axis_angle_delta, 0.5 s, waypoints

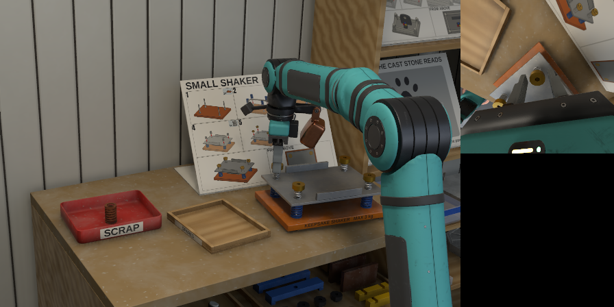R 734 -338 107, 0 0 -100, 62 -78 0, 41. Camera -315 905 762, 65 -67 -36, -71 -71 3

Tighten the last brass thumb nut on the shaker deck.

position: 0.0 0.0 0.0; rotation: 0.00 0.00 1.00 69.4
